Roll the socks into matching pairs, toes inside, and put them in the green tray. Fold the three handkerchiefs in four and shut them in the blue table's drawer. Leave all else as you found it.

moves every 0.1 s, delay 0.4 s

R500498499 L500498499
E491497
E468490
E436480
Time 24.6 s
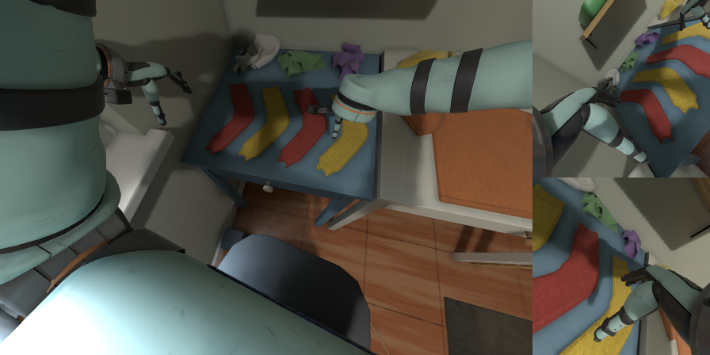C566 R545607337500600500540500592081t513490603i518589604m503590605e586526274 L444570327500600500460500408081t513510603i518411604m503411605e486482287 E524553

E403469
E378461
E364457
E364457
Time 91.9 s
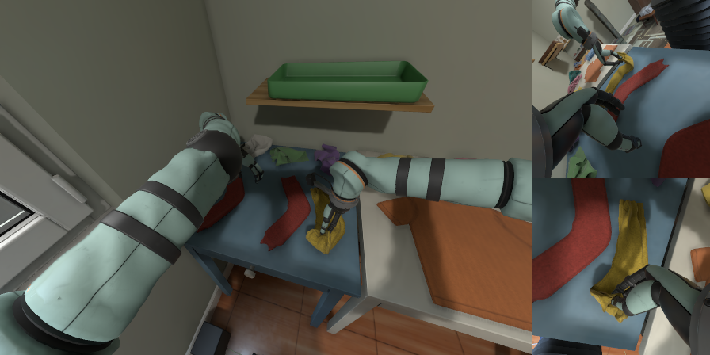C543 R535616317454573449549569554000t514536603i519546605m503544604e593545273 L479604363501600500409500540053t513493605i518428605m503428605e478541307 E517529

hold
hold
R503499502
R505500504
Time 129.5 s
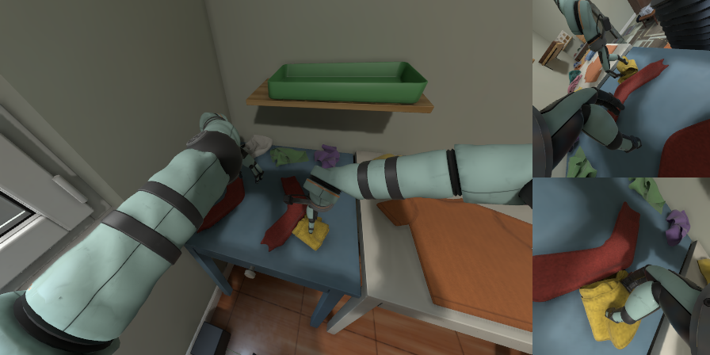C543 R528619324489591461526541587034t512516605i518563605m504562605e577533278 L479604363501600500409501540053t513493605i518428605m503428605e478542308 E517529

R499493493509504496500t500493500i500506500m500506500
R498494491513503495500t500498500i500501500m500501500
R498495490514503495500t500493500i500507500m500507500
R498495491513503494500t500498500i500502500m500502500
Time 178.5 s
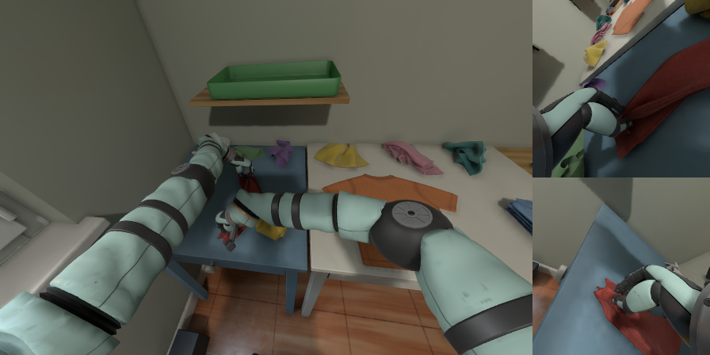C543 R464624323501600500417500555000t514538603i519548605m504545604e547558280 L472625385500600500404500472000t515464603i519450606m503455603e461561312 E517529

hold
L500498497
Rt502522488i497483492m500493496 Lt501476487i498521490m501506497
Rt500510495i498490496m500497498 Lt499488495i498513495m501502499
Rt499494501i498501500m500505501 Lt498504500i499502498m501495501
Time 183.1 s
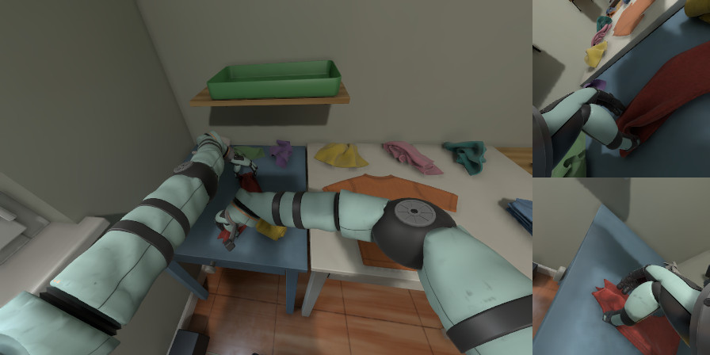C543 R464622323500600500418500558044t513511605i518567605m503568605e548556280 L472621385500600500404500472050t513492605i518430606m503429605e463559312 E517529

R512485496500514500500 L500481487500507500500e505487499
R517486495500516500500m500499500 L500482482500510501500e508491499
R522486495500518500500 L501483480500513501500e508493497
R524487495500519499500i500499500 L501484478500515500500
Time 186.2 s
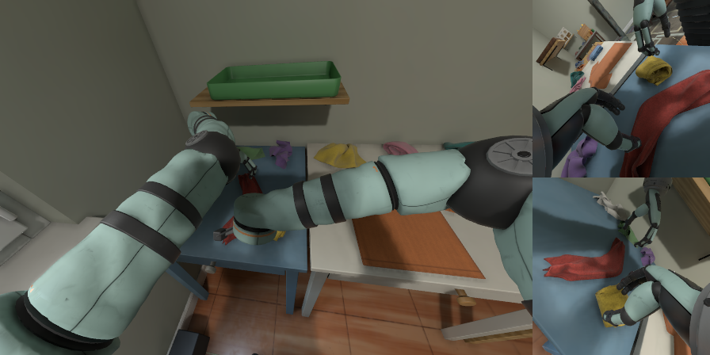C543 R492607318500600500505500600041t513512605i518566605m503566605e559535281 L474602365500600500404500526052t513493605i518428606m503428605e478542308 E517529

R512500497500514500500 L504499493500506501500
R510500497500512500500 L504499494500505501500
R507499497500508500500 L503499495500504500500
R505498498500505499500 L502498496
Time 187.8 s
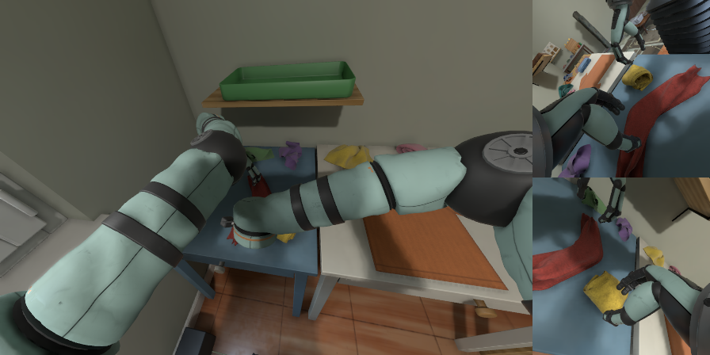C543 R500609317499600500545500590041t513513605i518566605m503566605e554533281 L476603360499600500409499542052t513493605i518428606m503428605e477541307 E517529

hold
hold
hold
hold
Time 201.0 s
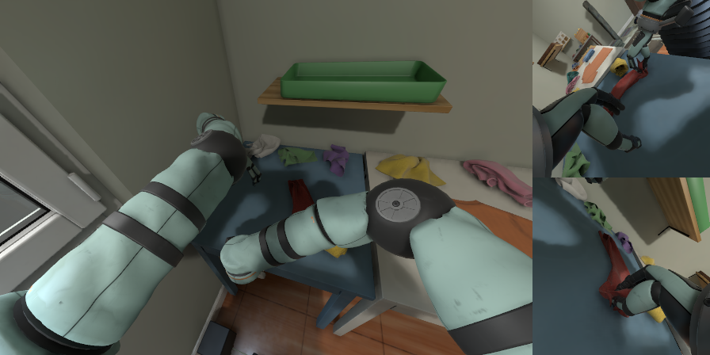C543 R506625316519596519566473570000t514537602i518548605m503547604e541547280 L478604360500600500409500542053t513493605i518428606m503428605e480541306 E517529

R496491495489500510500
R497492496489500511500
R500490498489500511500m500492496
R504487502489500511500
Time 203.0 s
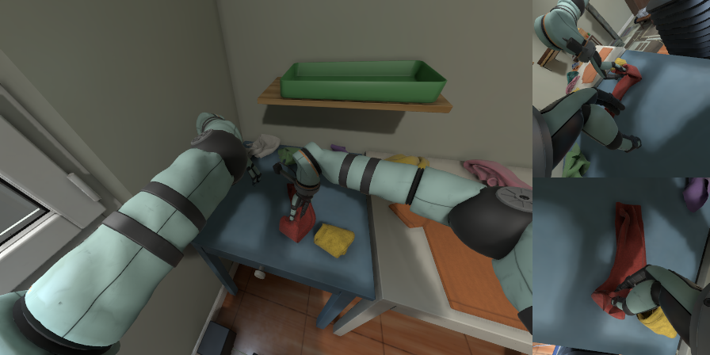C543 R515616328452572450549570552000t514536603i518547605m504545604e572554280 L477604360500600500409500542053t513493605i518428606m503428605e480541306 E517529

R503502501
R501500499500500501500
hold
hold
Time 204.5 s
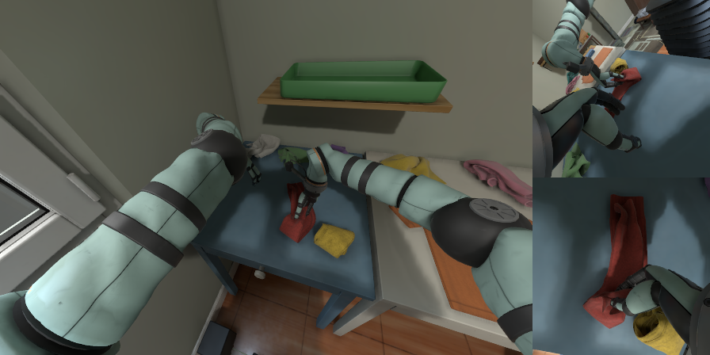C543 R518620331447564445544577546004t513532604i518548605m503548605e569558280 L477604360500600500409500542053t513493605i518428606m503428605e480541306 E517529

R506496503501500499500t501500500i500501500m500501500
R507495505502500499500t500497500i500503500m500503500
R508494506502500498500t500499500i500501500m500501500
R508494506502500498500t500497500i500503500m500503500
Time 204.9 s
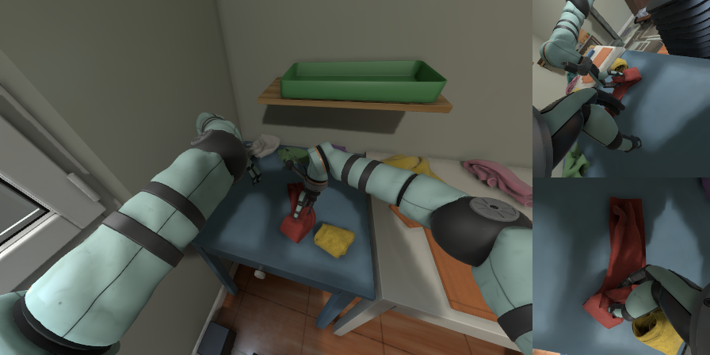C543 R519619332447564445544577546017t512524604i518554605m503554605e568557280 L477604360500600500409500542053t513493605i518428606m503428605e480541306 E517529

R507494505502500498500t500499500i500501500m500501500
R505494503503500497500t500496500i500503500m500503500
R502493500504500497500t500499500i500501500m500501500
R501491498505500496500t500494500i500505500m500505500
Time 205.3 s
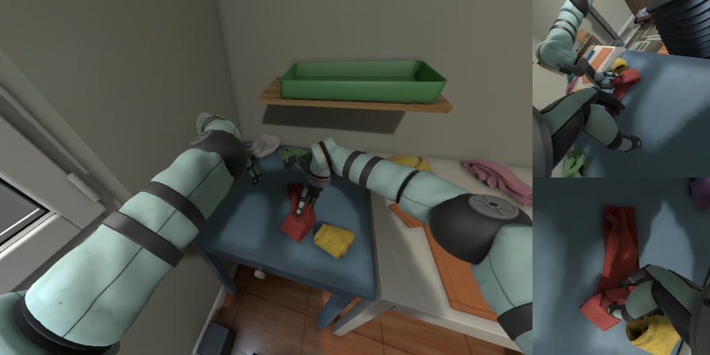C543 R522617335448567446546575548022t513522604i518556605m503556605e567556281 L477604360500600500409500542053t513493605i518428606m503428605e480541306 E517529

R500490497506500494500t500499500i500502500m500502500
R498489496507500493500t500494500i500506500m500506500
R498488496508500492500t500498500i500503500m500503500
R498488496509500492500t500494500i500505500m500505500e503492500
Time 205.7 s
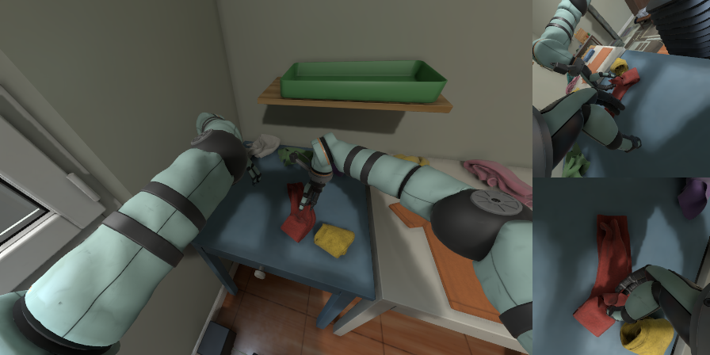C543 R524615337451571449549570551027t512520604i518559605m503559605e569553281 L477604360500600500409500542053t513493605i518428606m503428605e480541306 E517529

R499489496508500492500t500497500e502494499
R499492496506500494500t500494500i500505500m500505500
R499494498504500496500t500494500i500505500m500505500
R500496499502500497500
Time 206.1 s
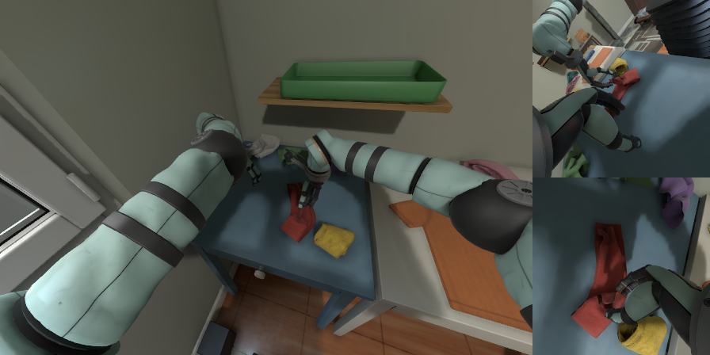C543 R524611337460582458556558559036t512516604i518564605m503564605e572548280 L477604360500600500409500542053t513493605i518428606m503428605e480541306 E517529

R500497498
R500498498i500501500
hold
hold
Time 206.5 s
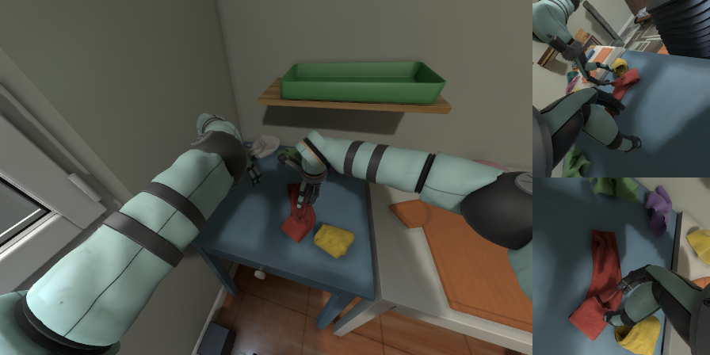C543 R523609337466588465561548563046t512511604i518569605m503569605e573546280 L478604360500600500409500542053t513493605i518428606m503428605e480541306 E517529

hold
R503502501t501501500i500499500
R506506504500500501500t501507500i500496500m500498500
R508510506t500503500i500498500
R509512507499500501500t500505500i500495500m500495500
R506512504499500501500t500502500i500498500m500499500
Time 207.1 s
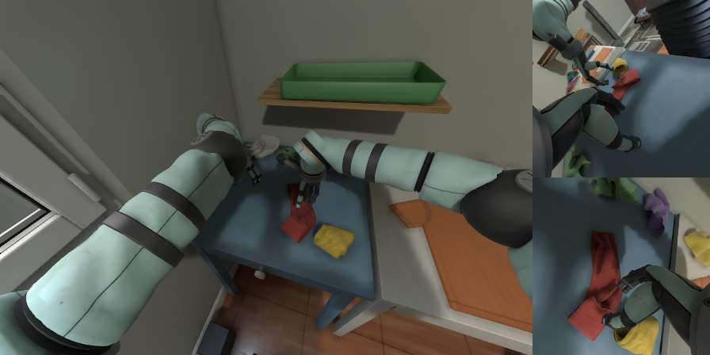C543 R523609337468588466561547563051t512508604i518571605m503571605e572546280 L478604360500600500409500542053t513493605i518428606m503428605e480541306 E517529

R503511501499500501500t501510499i500494500m500497500
R502509500499500501500t500501500i500498500
R501509499499500501500t500505500i500496500m500497500
R500508498499500501500t500511498i499491498m500494499
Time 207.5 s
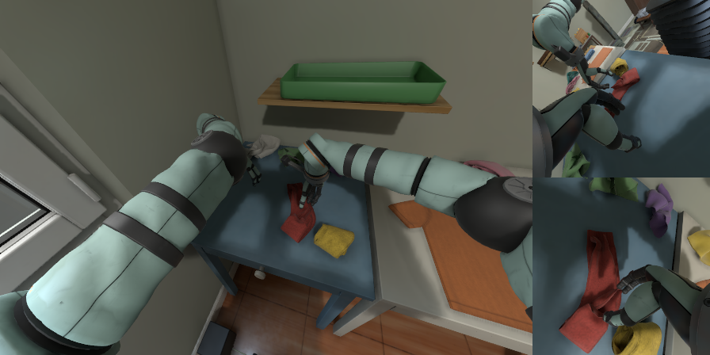C543 R527614340466587464561549563043t513512604i518567605m503568605e571550280 L478604360500600500409500542053t513493605i518428606m503428605e480541306 E517529

R500507498500500502500t500499500i500499500m500498500
R501505499500500502500m500499500
R501503498499500501500t500495501i500503501m500499501
R500502498499500501500
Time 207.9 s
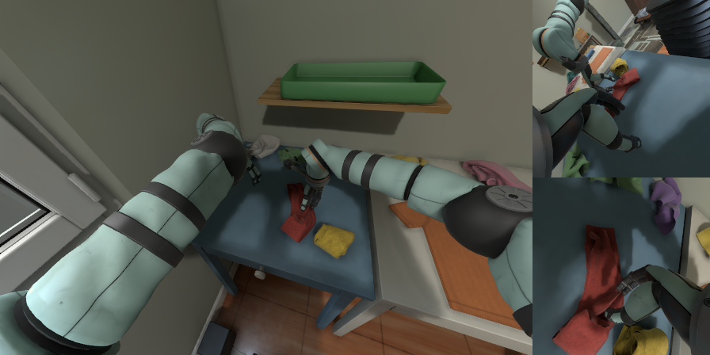C543 R527618340465586463560551562036t513516604i518564605m503566605e570553281 L478604360500600500409500542053t513493605i518428606m503428605e480541306 E517529

R499501498499500501500t500502500i500498500m500498500
R499500497498500501500t500503500
R499500496498500502500t500512498i500492499m500496499
R498500496t500504500i500496500m500495500
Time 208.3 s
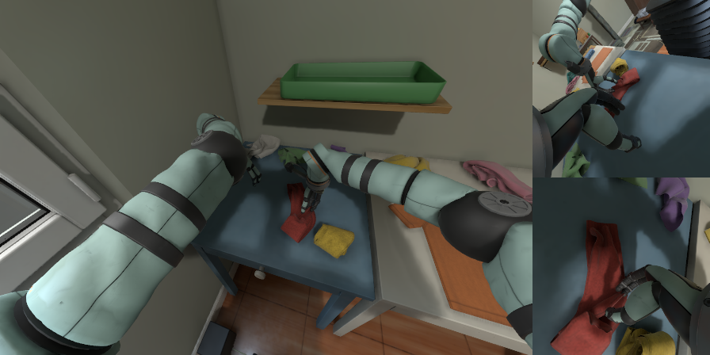C543 R527622340463584461558553561033t513517604i518562605m503563605e570556280 L478604360500600500409500542053t513493605i518428606m503428605e480541306 E517529

R498499497499500501500t500503500i500496500
R498499497499500501500t500501501i500497500m500496500
R499500497499500502500i500496500m500495500
R500500497499500502500t500503500i500496500m500495500
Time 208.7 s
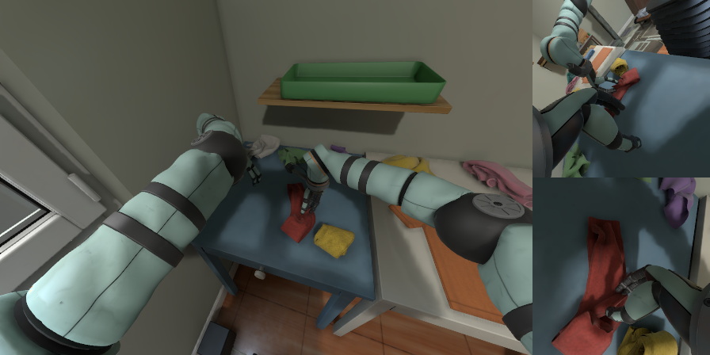C543 R526623339461583459557556560023t513523604i518557605m503560605e570556280 L478604360500600500409500542053t513493605i518428606m503428605e480541306 E517529

R500499497499500501500t500505499m500498500
R500499497499500501500t501517494i500489496m501495498
R500499498498500501500t503527488i499482493m501491496
R500499499498500501500t503526487i499482492m501490496
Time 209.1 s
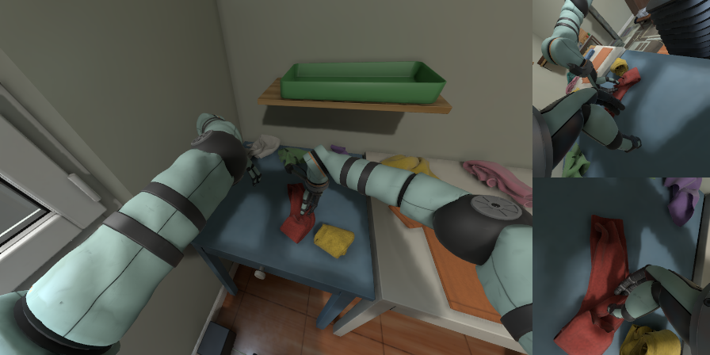C543 R526623339459581458556559559016t513525604i518553605m503554605e569557280 L478604360500600500409500542053t513493605i518428606m503428605e480541306 E517529

R500499498499500502500t503521489m500493497
R501499498t503521489m500495498
R501499498499500501500i500484493m500494498
R500499498499500501500t504521489
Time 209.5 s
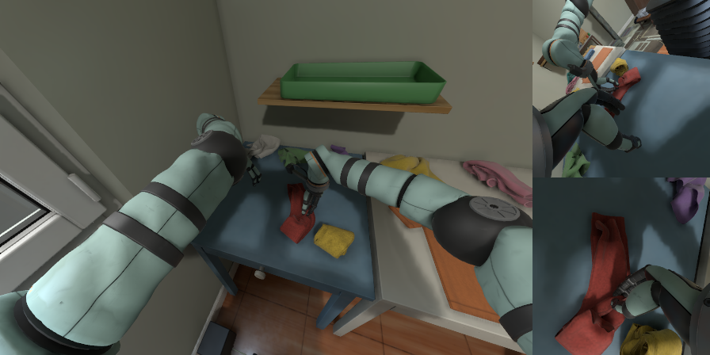C543 R525623339458579456555561557000t513536601i517547603m504547603e568558280 L478604360500600500409500542053t513493605i518428606m503428605e480541306 E517529

R500499498499500501500t504522488i500482492
Rm500494498
Rt505523488m501493497
Ri498482491
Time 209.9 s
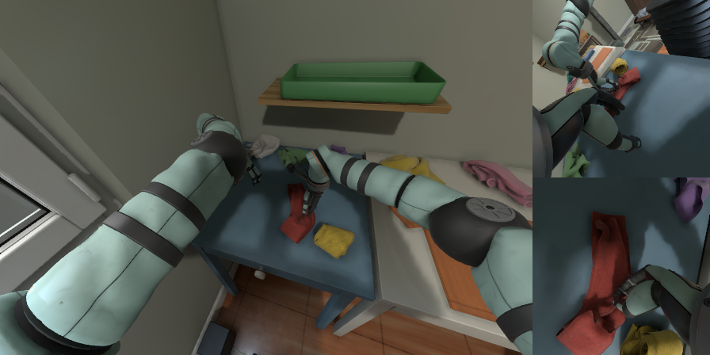C543 R525624339457578454554563556000t512537601i515547604m504546603e568558280 L478604360500600500409500542053t513493605i518428606m503428605e480541306 E517529

hold
Rt502523488m500493497
hold
Ri497481491
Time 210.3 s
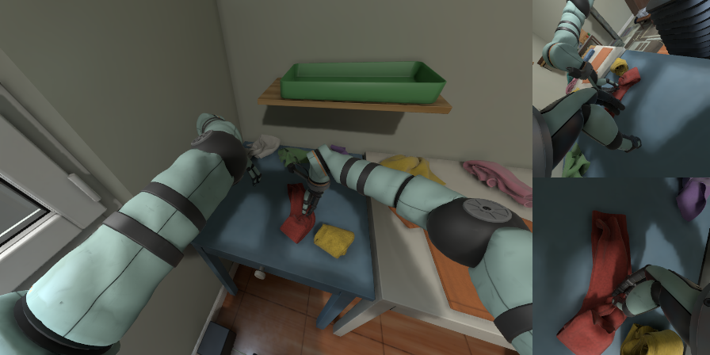C543 R525624339456577454553564556000t514538602i520546604m504545603e568558280 L478604360500600500409500542053t513493605i518428606m503428605e480541306 E517529

Rt503523487m500492496
Ri497480490
R500498497
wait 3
Rm501492496
hold
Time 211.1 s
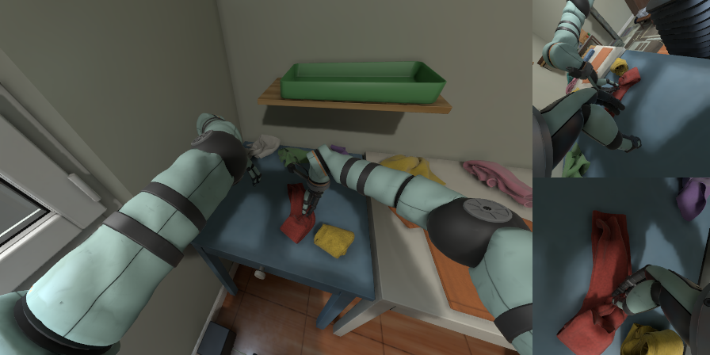C543 R525624338456577454553564556000t514538602i519547605m503545604e568558280 L478604360500600500409500542053t513493605i518428606m503428605e480541306 E517529

hold
Ri497480490
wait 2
R499494496t503524486
R497490494502500498500
R495486492504500497500
R493483491505500496500
R492482490505500495500
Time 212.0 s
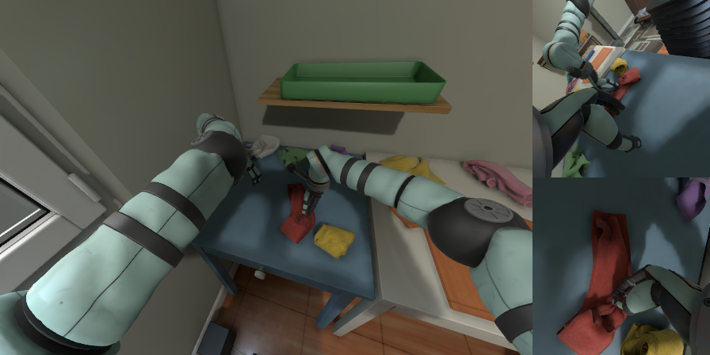C543 R525623338456577454553564556000t514538602i519546605m504545604e568558280 L478604360500600500409500542053t513493605i518428606m503428605e480541306 E517529

R491484488505500495500
R489485487506500494500i497480490
R486486485506500493500
R485487483507500493500
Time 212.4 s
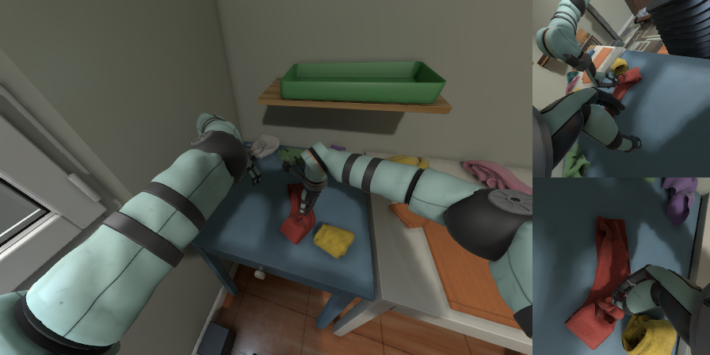C543 R522617335461583460557556560000t514538602i519546605m504545604e572552280 L478604360500600500409500542053t513493605i518428606m503428605e480541306 E517529

R484488482508500493500
R484490482507500493500
R484493482507500493500e487493502
R483496482507500493500e485496502
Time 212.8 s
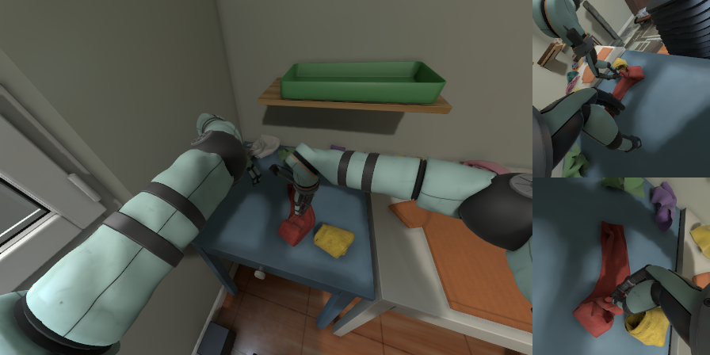C543 R517612330469589467562545564000t514538602i518546605m504545604e572547280 L478604360500600500409500542053t513493605i518428606m503428605e480541306 E517529

R483499482506500493500
R483502482506500493500
R483504482507500494500
R484506482506500494500
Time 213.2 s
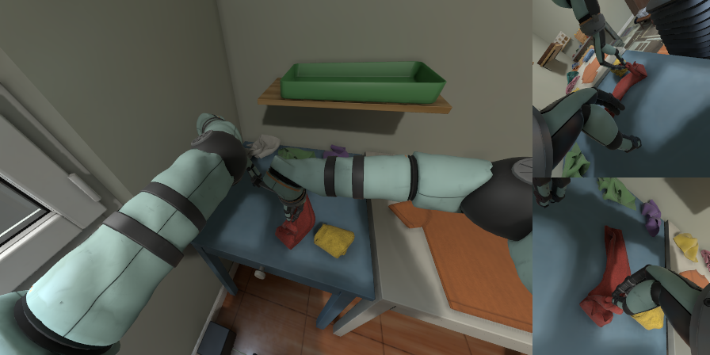C543 R510609322480596480566529569000t514538602i518546605m504545604e567541281 L478604360500600500409500542053t513493605i518428606m503428605e480541306 E517529

R485507483506500494500
R488508486505500495500
R490509488504499496500
R491511489504500496500
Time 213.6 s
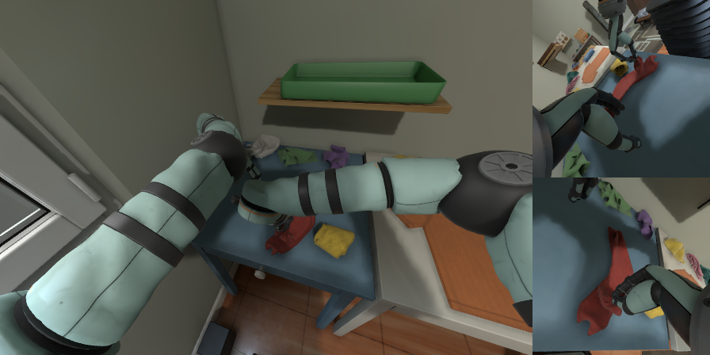C543 R502612315489599489568515571000t514538602i518546605m504545604e558539281 L478604360500600500409500542053t513493605i518428606m503428605e480541306 E517529

R491513490504500496500
R494512493503500497500
R496508495503500498500
hold
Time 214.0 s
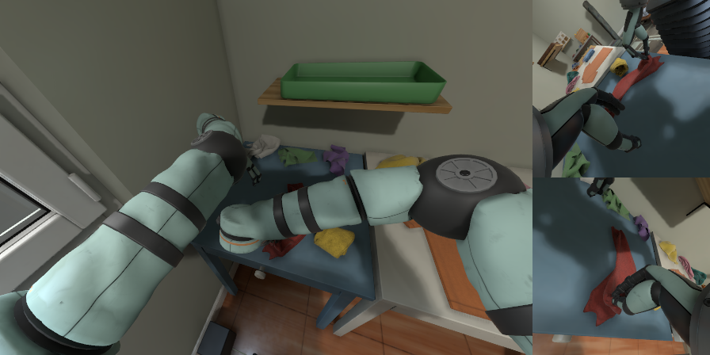C543 R498617310496600496569505572000t514538602i518546605m504545604e549540281 L478604360500600500409500542053t513493605i518428606m503428605e480541306 E517529

R500500498
hold
hold
hold
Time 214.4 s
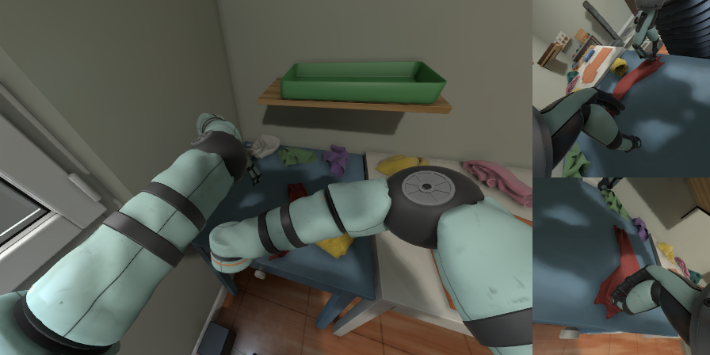C543 R496621308500600500569500572000t514538602i518546605m504545604e544542280 L478604360500600500409500542053t513493605i518428606m503428605e480541306 E517529

hold
hold
R501498500
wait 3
R501500501499502501500
R502502504498503501500
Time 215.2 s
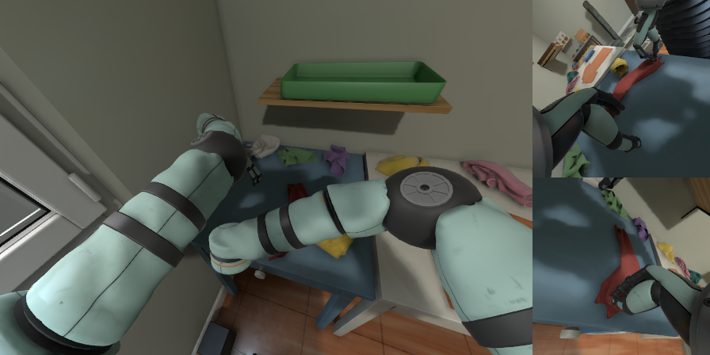C543 R496621308500600500569500572000t514538602i518546605m504545604e544543280 L478604360500600500409500542053t513493605i518428606m503428605e480541306 E517529

R503503506498504502500
R503504508497505504500
R505504508496503505500
R507504507495501506500
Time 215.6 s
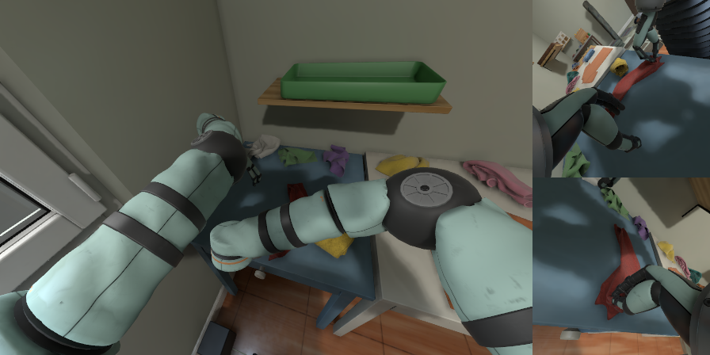C543 R496621309499600499570502571000t514538602i518546605m504545604e544543281 L478604360500600500409500542053t513493605i518428606m503428605e480541307 E517529

R507505505494500508500
R507504504493500508500t503524487e521515502
R505502502494500507500t502518492i498484493m500494498
R502500500495500506500t500503499i499495498m499500500
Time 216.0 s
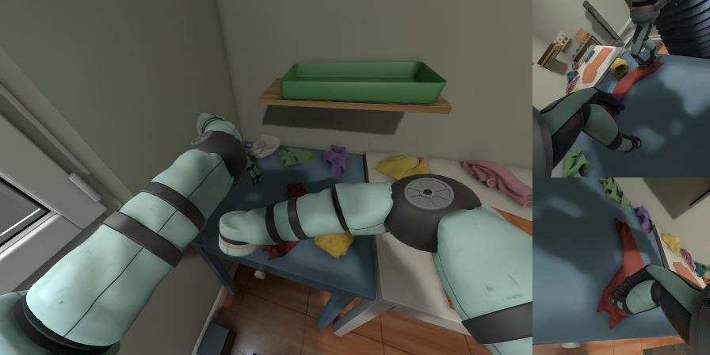C543 R497624313492599492574511567000t514538602i518546605m504545604e549547281 L478604360500600500409500542053t513493605i518428606m503428605e480541306 E517529

R500500499495500506500t499493502i499502500m499504501
R499499498496500505500t498492502
R499498497496500504500t498486502i498507500m500510502
R498499496497500503500t499491501i498504500m500507502
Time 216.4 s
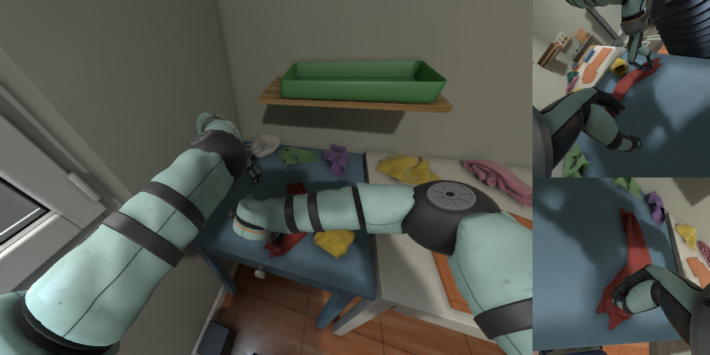C543 R499625314481597483572526565000t515537603i521546605m504544604e556551282 L478603360500600500409500542053t513493605i518428606m503428605e480541306 E517529

R498499495498500502500t500488500i498509499m500513501
R498499495t500498500i499505500m500509502
R497500495502500498500t500496500i499510499m500514501
R496500495506500495500t500499500i500507500
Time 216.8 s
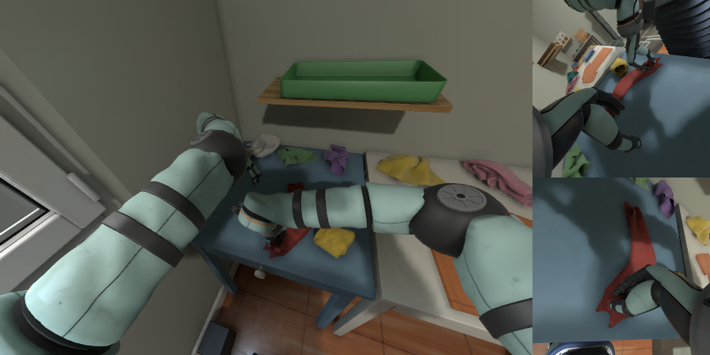C543 R498624313475594477570534563012t512526605i517551605m504549604e558552282 L477604360500600500409500542053t513493605i518428606m503428605e480541306 E517529

R496501495508500492500t500494500i500511500m500517501
R496501495508500490500t500497500i500507500m500513502
R497502496508500490500t500495500i500508500m500515502
R498503497509500491500m500512502
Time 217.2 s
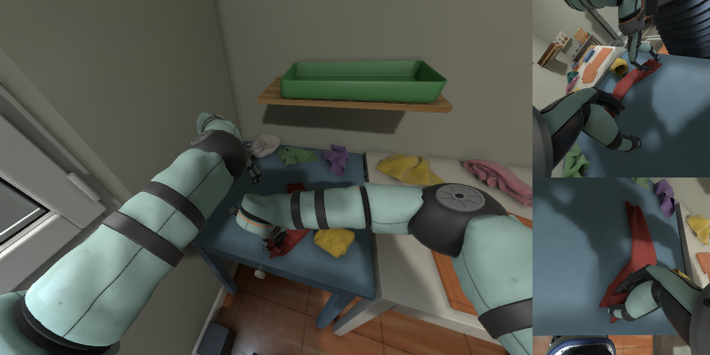C543 R496624312478595480571530564024t512522605i517559604m503557604e556551282 L478604360500600500409500542053t513493605i518428606m503428605e480541306 E517529

R498503497509500490500m500511502
R499504497509500490500i501501501
R500503498506500494500i501499501m500507502e490508498
Ri501498501m500505503e503515500
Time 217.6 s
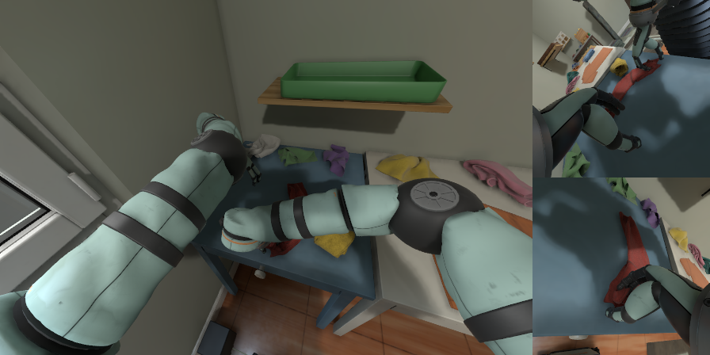C543 R496625311490599491573513567035t512518605i517566604m503564604e550549282 L478604360500600500409500542053t513493605i518428606m503428605e480541307 E517529

R501502499501500499500t501505499i500498500m500503501e504515500
R501502499503500497500t501499500i500499500m500501501e498511499
R500503498503500497500i500495500m500496501
R500502498502500498500t501508498i500494499m500497500
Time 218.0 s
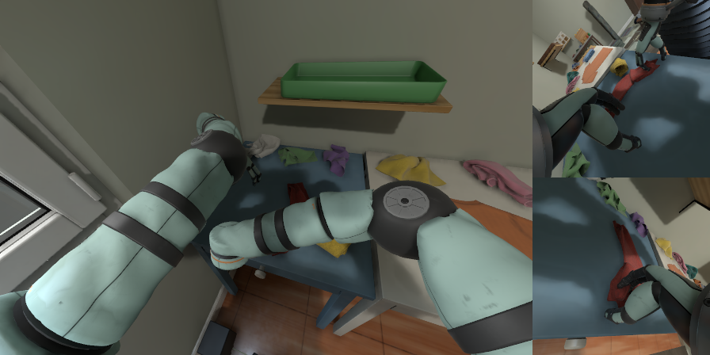C543 R495625311502600501574498567040t512516605i518568605m503568604e543549281 L478604360500600500409500542053t513493605i518428606m503428605e481541307 E517529

Rt501519495i499488498m500495499
Rt502523493i499486497m500493499
Rt499492502i500500501m500498502
Rt499484504i500505502
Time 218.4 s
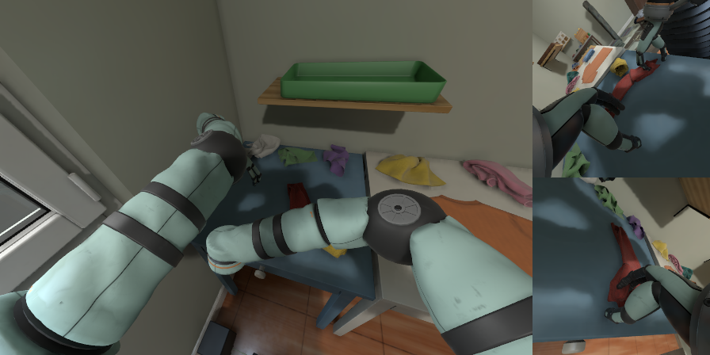C543 R495626311506600505574492567036t513517604i518565605m503566605e541551280 L478604360500600500409500542053t513493605i518428606m503428605e480541307 E517529

Ri500508502m500503503
Ri500507501
Rt500497500
Rm500502502
